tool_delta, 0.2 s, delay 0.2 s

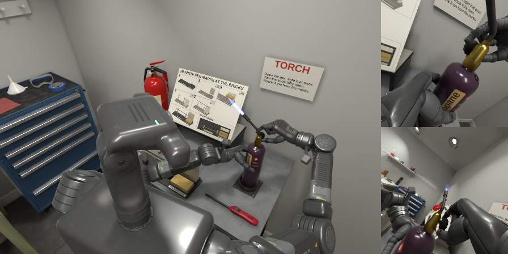R 275 582 696, -63 63 46, -50 -78 39, 12, tips 15 28 124, 16 66 125, 7 44 67, -9 40 59, -21 40 53. L 259 718 674, 81 47 -35, -40 0 -92, 67, tips 15 -6 125, 24 -88 125, 7 -89 125, -10 -40 60, -21 -40 54. Base. Camera 867, -1 61 79, 100 2 0

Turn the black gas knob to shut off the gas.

R500503499561503502488t504534485i505467486m500501496r499502498l500501499 L500500499500500500486t501489500i499506500m500505500r500499497l500499497 B500500500
